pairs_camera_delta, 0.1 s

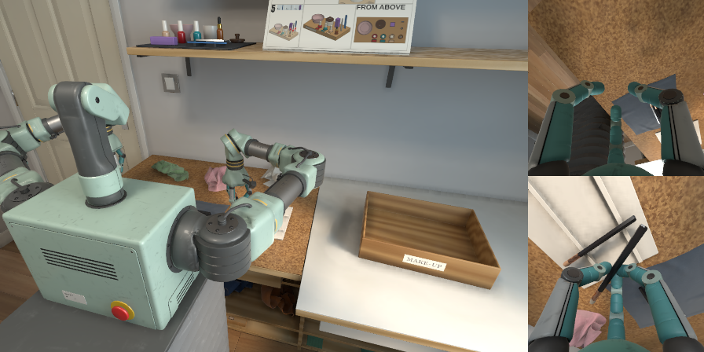R -100 100 1071, 0 88 47, -97 11 -22, 5, tips 0 -16 147, 6 5 145, -6 5 146. L -542 -12 1056, 0 88 48, 26 -46 85, 40, tips 0 28 147, 24 -14 146, -24 -14 146. Base. Camera 666, 1 -88 -47

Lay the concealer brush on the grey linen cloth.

R: position x=-33 y=-4 z=+3 rotation rx=-0.1 ry=-9.0 rz=-4.4 grip=-5 thumb thumb_x=+0 thumb_y=+12 thumb_z=-5 index index_x=-11 index_y=-7 index_z=-7 middle middle_x=+11 middle_y=-8 middle_z=-8 | L: position x=+0 y=+0 z=+0 thumb thumb_x=+0 thumb_y=+0 thumb_z=+1 index index_x=+0 index_y=+0 index_z=+0 middle middle_x=+0 middle_y=+0 middle_z=+0
